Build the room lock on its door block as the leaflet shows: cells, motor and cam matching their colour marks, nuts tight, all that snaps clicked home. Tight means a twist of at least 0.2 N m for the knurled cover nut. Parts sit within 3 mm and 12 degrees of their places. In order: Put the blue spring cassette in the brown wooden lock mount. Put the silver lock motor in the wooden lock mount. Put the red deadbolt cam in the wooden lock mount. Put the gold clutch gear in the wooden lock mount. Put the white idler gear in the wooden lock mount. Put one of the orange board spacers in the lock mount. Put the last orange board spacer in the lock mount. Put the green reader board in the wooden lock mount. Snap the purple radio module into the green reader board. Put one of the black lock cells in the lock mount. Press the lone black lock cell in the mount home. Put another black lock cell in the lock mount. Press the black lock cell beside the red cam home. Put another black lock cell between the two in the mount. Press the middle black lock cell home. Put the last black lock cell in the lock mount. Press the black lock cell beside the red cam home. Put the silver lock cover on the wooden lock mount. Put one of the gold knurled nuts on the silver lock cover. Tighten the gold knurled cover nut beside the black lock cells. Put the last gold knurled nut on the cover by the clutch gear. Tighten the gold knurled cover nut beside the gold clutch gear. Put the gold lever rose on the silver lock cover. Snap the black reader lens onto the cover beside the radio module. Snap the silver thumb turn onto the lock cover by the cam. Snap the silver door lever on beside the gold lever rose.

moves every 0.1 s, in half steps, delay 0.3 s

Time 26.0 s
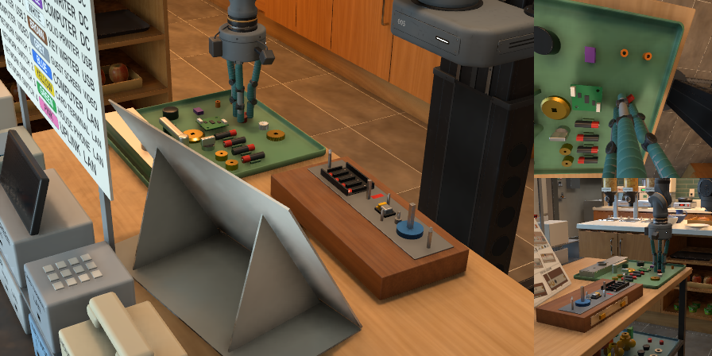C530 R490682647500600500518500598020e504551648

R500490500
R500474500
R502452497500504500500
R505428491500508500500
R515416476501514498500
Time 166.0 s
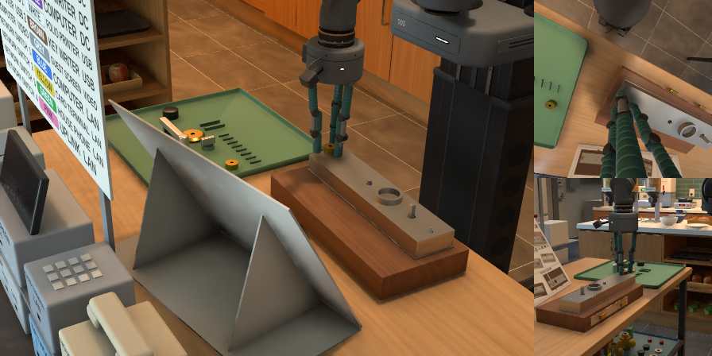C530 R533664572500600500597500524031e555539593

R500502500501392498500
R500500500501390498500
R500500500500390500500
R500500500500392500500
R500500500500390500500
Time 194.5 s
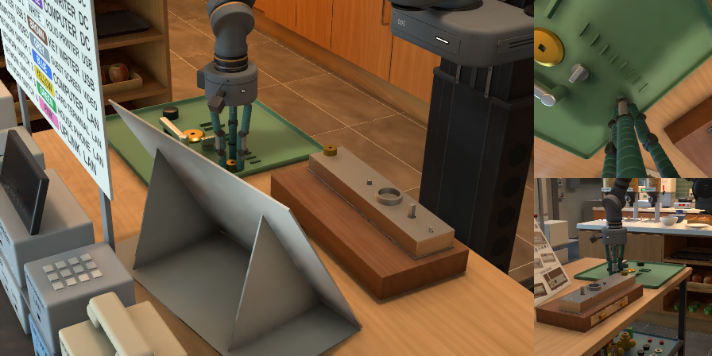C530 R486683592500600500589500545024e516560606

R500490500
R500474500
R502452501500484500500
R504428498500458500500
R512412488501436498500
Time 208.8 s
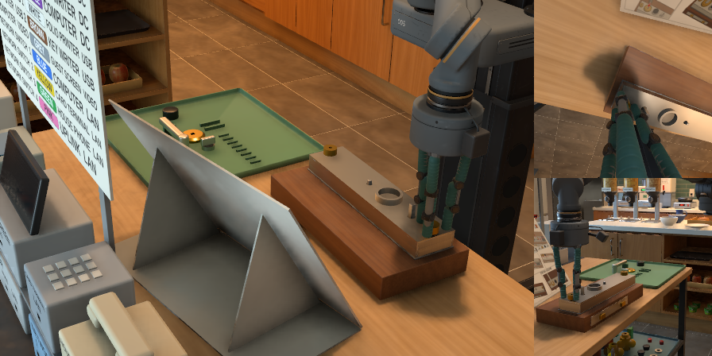C530 R568664507500600500401500485031e575566560

R499500502502394501500
R500500500502432501500
hold
hold
R500500500500500500500
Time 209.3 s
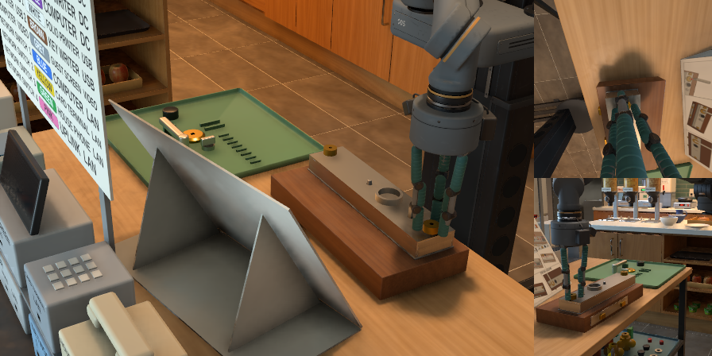C530 R568664507500600500468500405031e574567561

hold
hold
R500500500500550500490
R500500500498600499500
R500500500498614499500
R500500500501616498500
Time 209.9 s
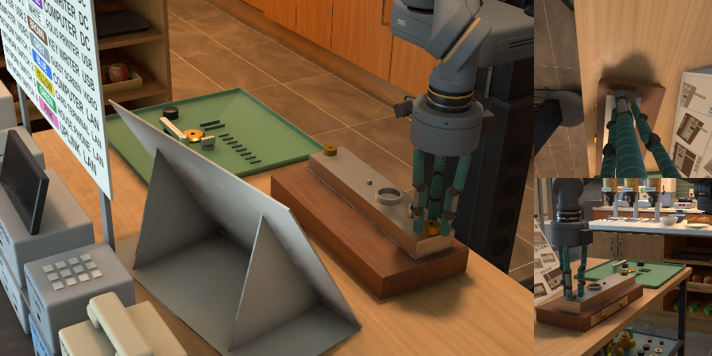C530 R568664507500600500477500403031e574567561

R502500501501616498500
R502500501498618499500e512490496
R502500501498616499496
R502500501500614500500
R502500501500616500500
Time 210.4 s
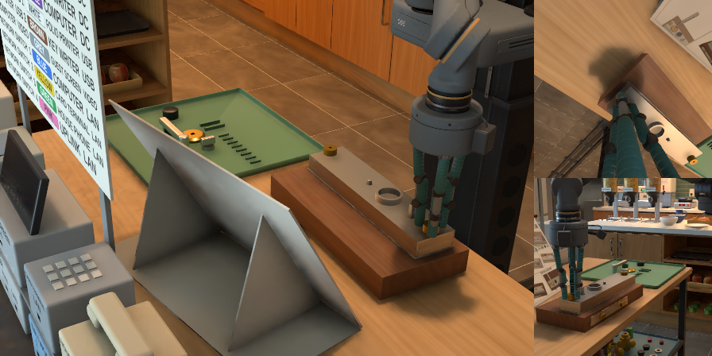C530 R568664506500600500405500470024e574566560

R502500501498616499500
R502500501498616499500
R502500501498616499500
R502500501498614499500
R502500501498616499500
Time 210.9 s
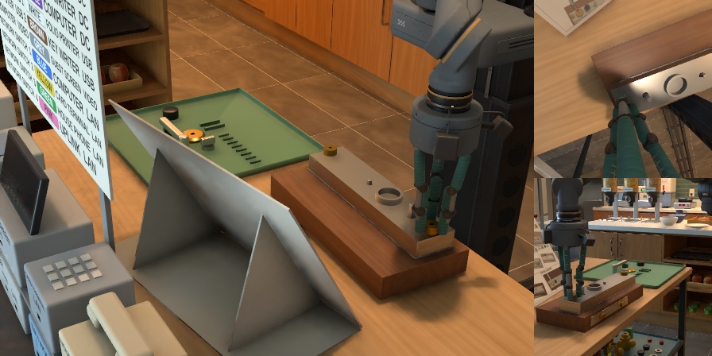C530 R568664507500600500431500572024e577565560

R503500499499616497500
R500500500499616497500
R500500500500616500500
R500500500500616500500
R500500500500616500500
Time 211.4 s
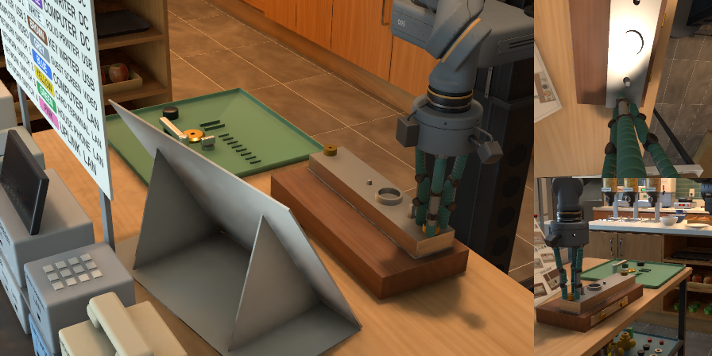C530 R568664507500600500535500594024e579565559

R500500500500608500500
R500500500500566500500
R500500500500522500500
hold
hold
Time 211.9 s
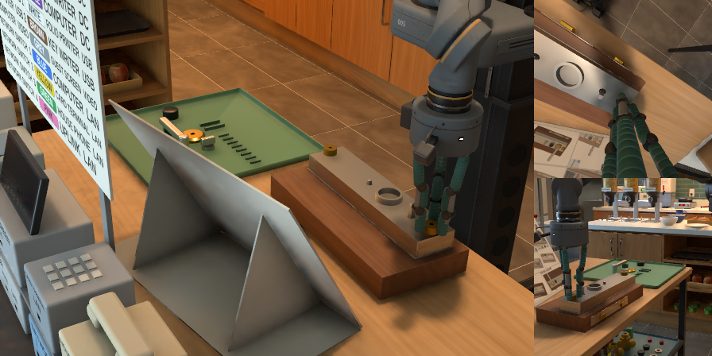C530 R568664507500600500599500513024e581566559

R500500500500450500510
R500500500500400500507
R500500500500384500500
R500500500500384500500
R500500500500384500500
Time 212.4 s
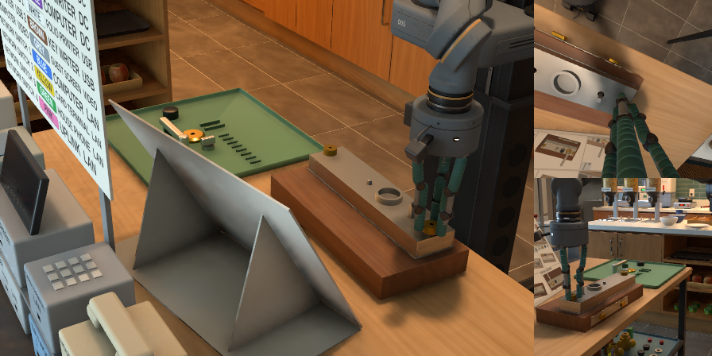C530 R568664507500600500598500518025e581566559

R500498500500384500500
R500498500500384500500
R500500500502386501500
R500502500502386501500
R500500500500384500500
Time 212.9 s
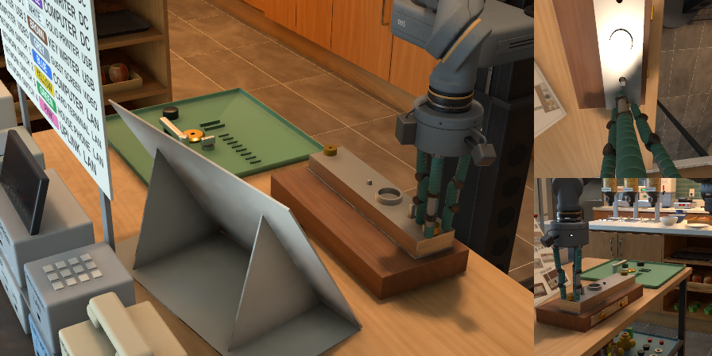C530 R568664507500600500527500596031e579565559

R500500500501384498500
R500500500503386499500
R500500500502384501500
R500500500500384500500
R500500500500384500500
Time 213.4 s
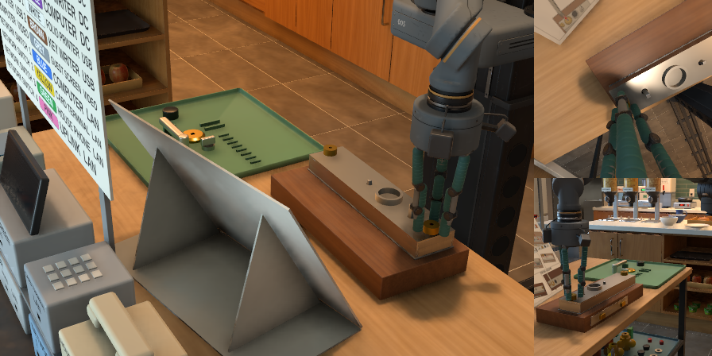C530 R568664507500600500426500567031e576565560

R500500500500384500500
R500500500502384501500
R500500500502386501500
R500500500500384500500
R499500502500384500500
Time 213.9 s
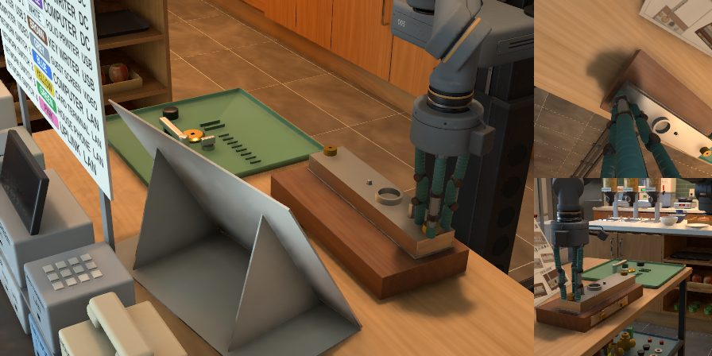C530 R568664507500600500407500463031e575566561

R499500502502384501500
R500500500502392501500
R501500498500434500500
R500500500500478500500
hold
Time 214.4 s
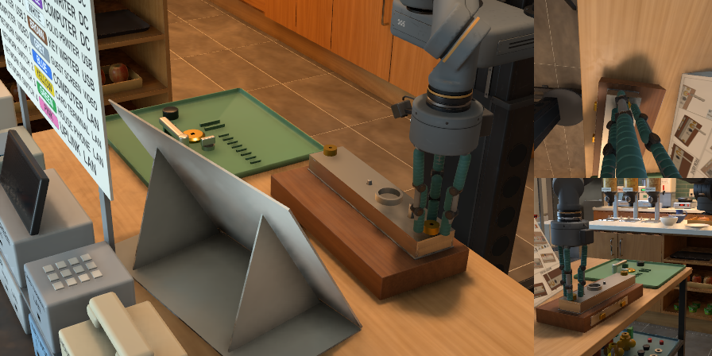C530 R568664507500600500492500400031e573567561

R500500500
R500500500500510500490
R500500500500550500500
R500500500500594500500
R502500501500612500500
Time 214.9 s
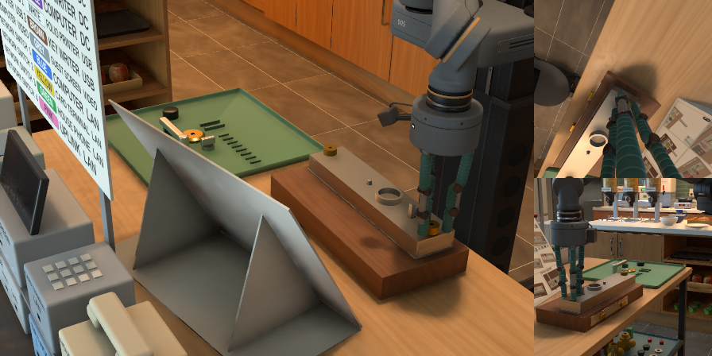C530 R568664507500600500522500402031e573567561

R503500502499616497500
R503500502499618497500
R502500501498616499496
R502500501500616500500
R503500499499616497500e509492496
